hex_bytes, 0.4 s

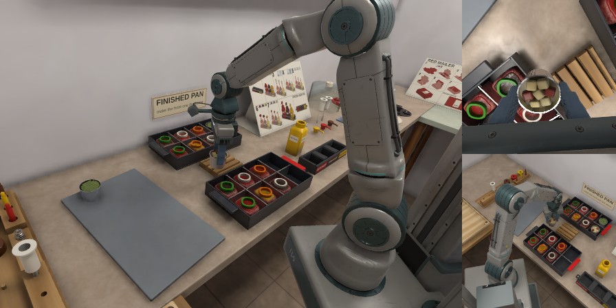R 15 460 725, -1 100 0, -20 0 98, 54. Base. Camera 578, 6 53 85, 99 -12 0

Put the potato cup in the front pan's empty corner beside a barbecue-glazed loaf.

3567BA8017FE7FD8338D0800800800
